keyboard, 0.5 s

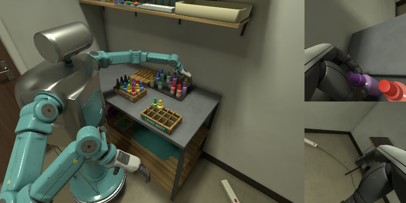R -70 564 285, 0 100 0, 99 0 -14, 96, tips 15 -12 123, 21 106 124, 4 106 125. L 261 664 1046, 0 100 0, -100 0 -4, 28, tips 15 -26 124, 24 -68 126, 7 -68 126. Base. Camera 752, 1 62 78, 100 -1 0

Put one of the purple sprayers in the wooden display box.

L> f1 x24 thumb 0 -7 0 index 0 7 0 middle 0 8 0
